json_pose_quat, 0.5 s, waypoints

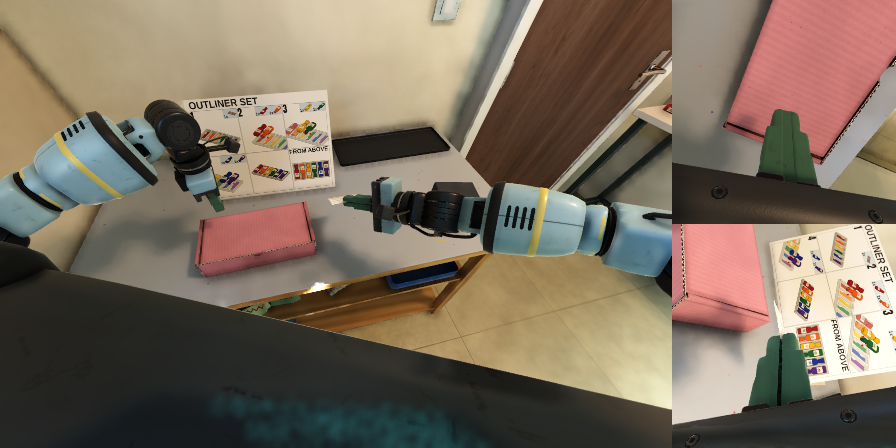R 520 70 175, 30 89 -35, 43 20 88, 0. L 457 383 154, 0 -1 -100, -78 -62 0, 0. Base. Head 12 51. Camera 121 16 590, 61 13 -78, 21 -98 0
{"right": {"position": [0.520, 0.070, 0.175], "rotation": [0.006, -0.274, -0.775, -0.569], "gripper": 0.000}, "left": {"position": [0.457, 0.383, 0.154], "rotation": [0.002, 0.901, -0.435, 0.002], "gripper": 0.000}, "base": [0.000, 0.000, 0.000], "head": [0.213, 0.896]}

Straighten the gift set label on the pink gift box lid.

{"right": {"position": [0.472, 0.204, 0.166], "rotation": [0.012, -0.267, -0.776, -0.572]}, "left": {"position": [0.478, 0.391, 0.146], "rotation": [0.003, 0.866, -0.501, 0.002]}, "head": [0.211, 0.895]}
